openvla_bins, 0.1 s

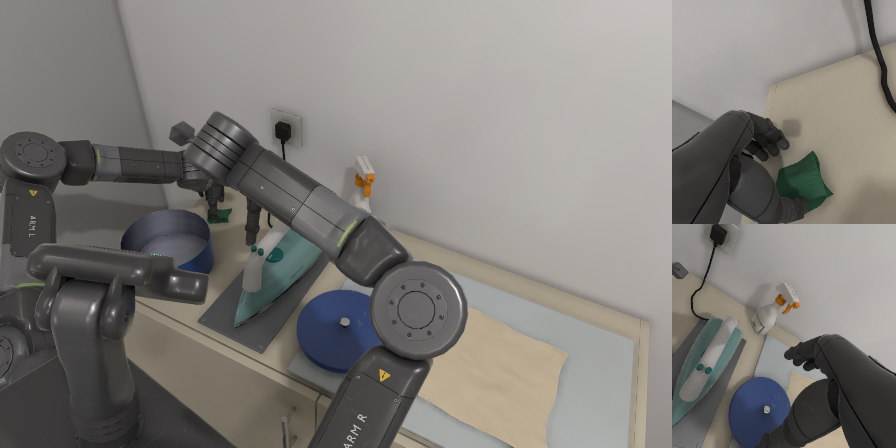R -98 -9 802, -4 74 67, 58 -53 62, 96, tips 15 -12 123, 21 106 124, 4 106 125, -13 107 122, -28 104 102. L -305 -44 1257, -4 74 68, 4 68 -73, 56, tips 15 -11 124, 21 -82 125, 4 -83 125, -12 -83 122, -28 -84 110. Camera 836, 4 -74 -68

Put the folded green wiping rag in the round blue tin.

128 128 128 128 128 128 255 128 128 128 128 128 128 128 128 128 128 128 128 128 128 128 128 124 124 128 127 127 149 128 128 128 128 128 128 128 128 128 128 128 128 128 128 128
